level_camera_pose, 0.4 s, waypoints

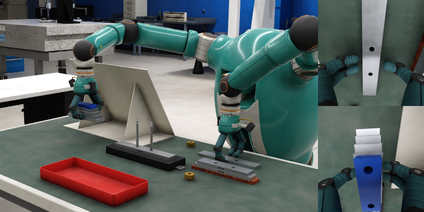R -248 408 1661, 1 100 0, 65 -1 76, 29, tips 0 -25 130, 12 22 131, -12 21 130. L 222 492 1486, -1 100 1, -64 0 -76, 48, tips 0 33 130, 12 -32 131, -12 -32 131. Base. Camera 499, 0 21 98, 100 -1 0
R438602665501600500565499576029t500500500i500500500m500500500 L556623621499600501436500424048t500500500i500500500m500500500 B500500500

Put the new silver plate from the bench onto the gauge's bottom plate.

R438601665501600500565499576015t500523486i500480489m500480488 L556625621499600501435500424048
